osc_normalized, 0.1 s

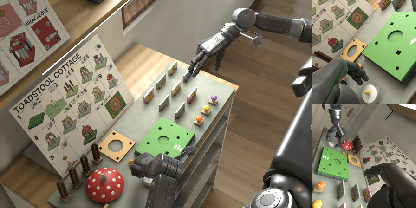R 430 -250 1036, 13 28 -95, 40 86 31, 96, tips 15 -12 123, 24 105 124, 6 106 125, -10 40 66, -21 39 60. L 410 153 903, 0 0 -100, -94 34 0, 47, tips 15 -16 124, 24 -78 126, 6 -78 125, -10 -40 66, -21 -39 60. Base. Camera 41 686 2014, 35 -55 -76, -84 -54 0

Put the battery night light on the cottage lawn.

[0.000, 0.000, 0.000, 0.000, 0.000, 0.000, -1.00, 0.000, 0.000, 0.000, 0.000, 0.000, 0.000, 0.000, 0.000, 0.000, 0.000, 0.000, 0.000, 0.000, 0.000, 0.000, 0.001, 0.001, -0.005, 0.000, 0.000, 0.000, 0.02, 0.000, 0.000, 0.000, 0.000, 0.000, 0.000, 0.000, 0.000, 0.000, 0.000, 0.000, 0.000, 0.000, 0.000, 0.000, 0.000, 0.000, 0.000]
